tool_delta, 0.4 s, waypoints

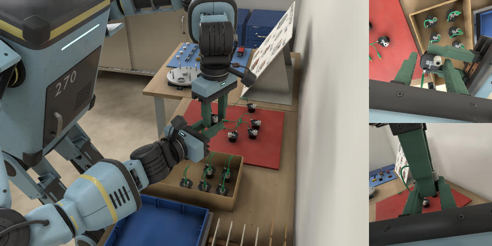R 58 483 645, 73 1 68, 68 -2 -73, 25. L 59 466 648, 1 100 -1, -73 0 -69, 45. Base. Camera 667, -2 60 80, 100 4 0

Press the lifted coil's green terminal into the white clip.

R500500500500500500475 L499499486500500500500
